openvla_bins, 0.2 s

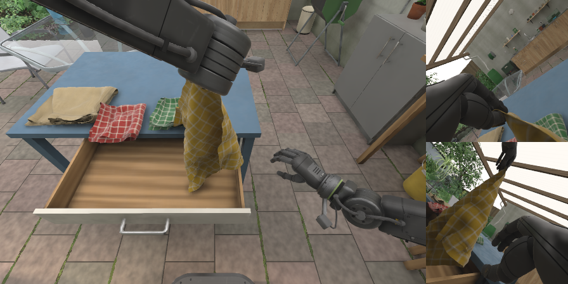R 183 70 527, -51 4 86, -43 -87 -22, 30, tips 13 18 105, 18 61 105, 3 61 105, -10 61 102, -23 65 92. L -42 -167 404, -17 16 97, 27 96 -11, 0, tips 12 -34 105, 19 -41 105, 2 -39 106, -11 -38 102, -23 -40 91. Base. Head 0 50. Camera 1325, 0 -64 -77

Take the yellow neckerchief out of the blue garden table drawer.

123 130 128 126 127 144 77 128 130 127 128 127 128 128 128 128 128 127 128 128 127 128 128 128 128 128 128 128 0 128 128 128 128 128 128 128 128 128 128 128 128 128 128 128 128 128 128 128 128
